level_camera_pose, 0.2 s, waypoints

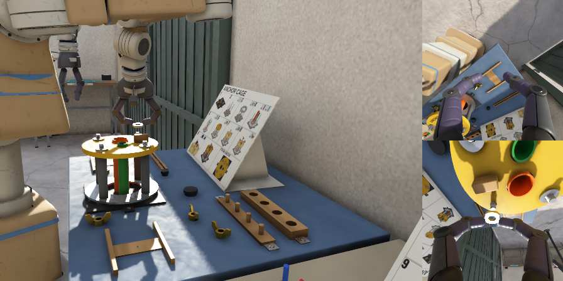R -198 189 918, -5 91 40, -99 0 -12, 22, tips 0 -20 130, 0 18 131. L -462 146 1131, 0 100 0, 25 0 97, 38, tips 0 28 146, 0 -27 146. Base. Camera 367, 1 24 97, 100 -3 0
R451547480495591540401500488022t500500500i500500500 L384537533500600500525500597038t500500500i500500500 B500500500

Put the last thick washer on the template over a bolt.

R450555480497594534401501488007t500503498i500495498 L384537533501600500526500597039i500499500
